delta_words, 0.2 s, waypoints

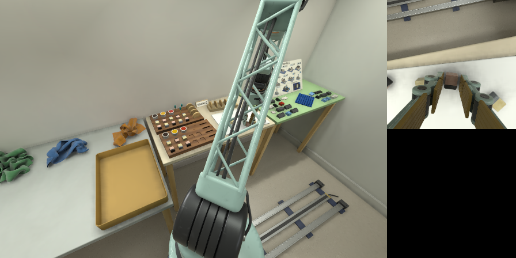R 382 695 849, 0 100 0, -99 0 -11, 33. Base. Camera 738, 0 67 74, 100 0 0

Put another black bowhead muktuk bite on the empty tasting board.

R right 0 close 9 B500500500
